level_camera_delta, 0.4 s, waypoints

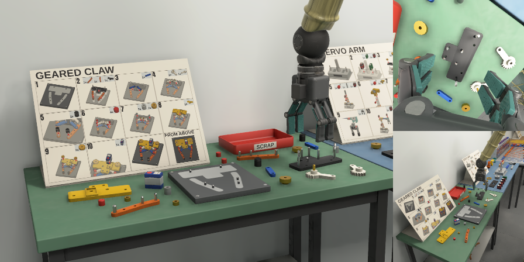R 272 344 1321, -1 100 0, 54 0 -84, 92. Base. Camera 1188, -1 24 97, 100 4 0

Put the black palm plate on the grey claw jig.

R510514515501510500500 B500500500
